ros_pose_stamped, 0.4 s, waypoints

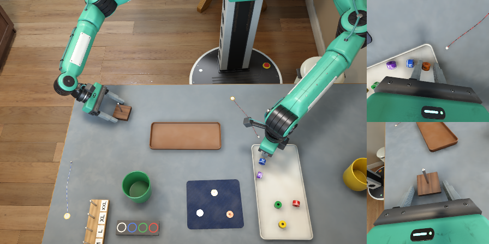R 510 -585 18, 20 75 -64, 97 -26 -1, 77. L 721 -48 25, 0 1 -100, -81 59 0, 30. Base. Camera 1136 -324 1016, -49 -1 -87, 6 100 -4
right_pose: {position: {x: 0.5103, y: -0.5850, z: 0.0182}, orientation: {x: -0.719, y: -0.549, z: -0.336, w: 0.263}}
right_gripper: {position: 0.0767}
left_pose: {position: {x: 0.7207, y: -0.0483, z: 0.0248}, orientation: {x: -0.454, y: 0.891, z: 0.003, w: 0.001}}
left_gripper: {position: 0.0297}
base: {forward: 0.0000, left: 0.0000, turn_left: 0.000}

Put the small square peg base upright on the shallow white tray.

right_pose: {position: {x: 0.5108, y: -0.5852, z: 0.0179}, orientation: {x: -0.719, y: -0.548, z: -0.336, w: 0.263}}
right_gripper: {position: 0.0324}
left_pose: {position: {x: 0.7214, y: -0.0490, z: 0.0183}, orientation: {x: -0.454, y: 0.891, z: 0.001, w: 0.003}}
left_gripper: {position: 0.0000}
base: {forward: -0.0005, left: -0.0001, turn_left: 0.000}
